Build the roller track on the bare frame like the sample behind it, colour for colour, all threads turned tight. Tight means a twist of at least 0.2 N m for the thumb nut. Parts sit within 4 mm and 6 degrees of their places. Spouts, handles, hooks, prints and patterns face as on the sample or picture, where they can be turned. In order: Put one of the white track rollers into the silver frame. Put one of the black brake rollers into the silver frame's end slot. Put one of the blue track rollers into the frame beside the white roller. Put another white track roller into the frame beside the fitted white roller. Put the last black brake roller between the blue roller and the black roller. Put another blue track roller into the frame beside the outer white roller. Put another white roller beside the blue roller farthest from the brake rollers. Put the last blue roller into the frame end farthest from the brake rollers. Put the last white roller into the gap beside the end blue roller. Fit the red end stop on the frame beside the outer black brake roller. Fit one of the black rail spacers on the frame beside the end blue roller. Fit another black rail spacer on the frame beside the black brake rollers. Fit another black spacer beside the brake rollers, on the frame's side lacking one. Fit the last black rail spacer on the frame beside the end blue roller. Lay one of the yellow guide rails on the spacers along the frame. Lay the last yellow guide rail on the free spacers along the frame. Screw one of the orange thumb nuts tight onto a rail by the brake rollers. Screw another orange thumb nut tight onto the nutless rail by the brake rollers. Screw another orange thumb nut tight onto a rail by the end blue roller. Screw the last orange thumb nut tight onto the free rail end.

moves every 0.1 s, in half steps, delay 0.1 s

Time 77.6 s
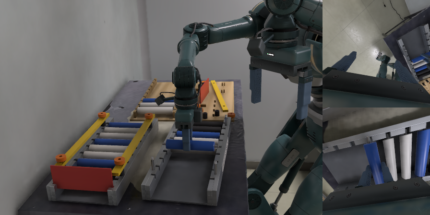C520 R514628517501600500525500597028e528559589 L555569436500600500448500585110e623547429

R502510500
R500510500
R500510500
R500510500
R500510500
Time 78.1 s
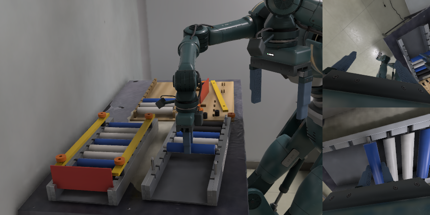C520 R515631517501600500525500597028e528560589 L555569436500600500448500585110e623547429

R500510500
R500510500
R500510500
R500510500
R500510500
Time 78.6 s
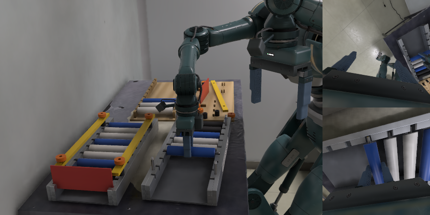C520 R515633517501600500525500597028e529562589 L555569436500600500448500585110e623547429

R500510500
R500510500
R500510500
R500508500
hold
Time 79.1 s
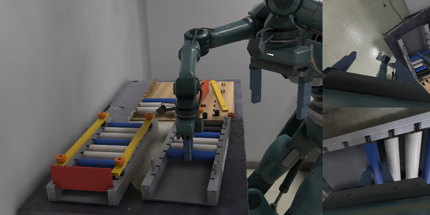C520 R515636517501600500525500597028e529563588 L555569436500600500448500585110e623547429

R500502500500500500510
R500502500500500500508
hold
hold
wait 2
R500488500
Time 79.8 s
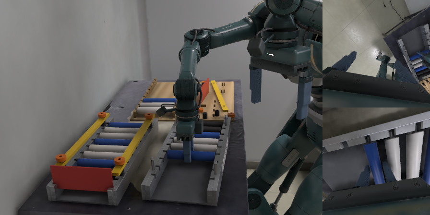C520 R515637517501600499525500597036e529564588 L555569436500600500448500585110e623547429

R500474500
R500452500
R500432500
R500420500
R500422500
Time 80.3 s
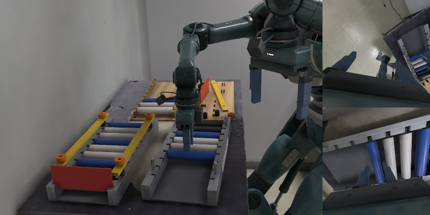C520 R515623517501600499525500597036e528556590 L555569436500600500448500585110e623547429

R500442500
R500464500
R500486500
hold
R500500500
